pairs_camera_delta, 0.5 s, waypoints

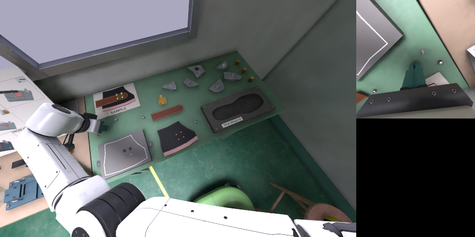R -351 45 559, 3 19 98, -99 -13 6, 4. Base. Head -22 67. Camera 552, 0 -39 -92

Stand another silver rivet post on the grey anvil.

position x=+0 y=-3 z=-8 grip=-4 | base forward=+0 left=+0 turn_left=+0.0 | head pan=+0.1 tilt=+0.0
